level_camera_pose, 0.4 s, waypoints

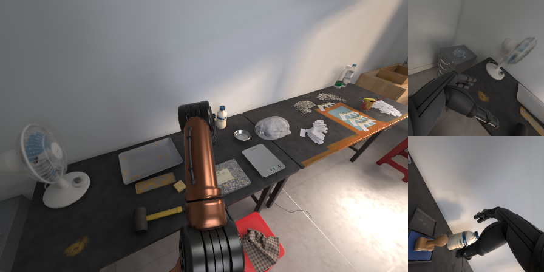R 11 643 759, 24 77 59, -37 -49 79, 72, tips 12 -3 105, 20 82 105, 5 81 105, -8 34 55. L -492 563 2, 31 34 89, 92 -36 -18, 81, tips 13 10 103, 18 -89 104, 3 -89 105, -11 -90 102. Camera 820, 0 68 74, 100 0 0
R503661440524577559463451579072t500500500i500500500m500500500r500500500 L377641251531534589592464482081t500500500i500500500m500500500r500500500

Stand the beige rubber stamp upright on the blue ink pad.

done
